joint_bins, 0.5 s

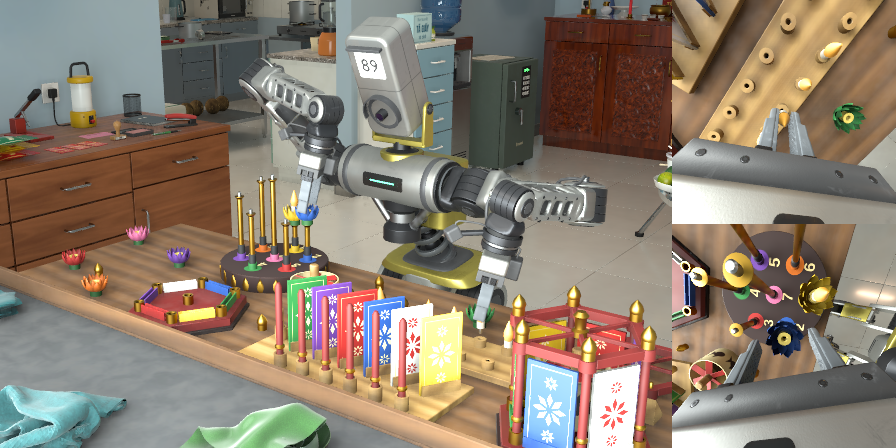R joints 140 11 -105 100 -49 90 -39, 335 -22 168, 10 -18 -98, -88 -47 0, 66. L joints 130 79 -118 81 -74 96 -59, 416 487 78, 10 -18 -98, -88 -47 0, 15. Torso joints 224. Base. Camera 1665 1307 680, -70 -66 -29, -68 73 -1

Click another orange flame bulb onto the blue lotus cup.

131 155 122 98 111 162 68 162 160 129 127 186 142 142 183 0 127 128 128 128
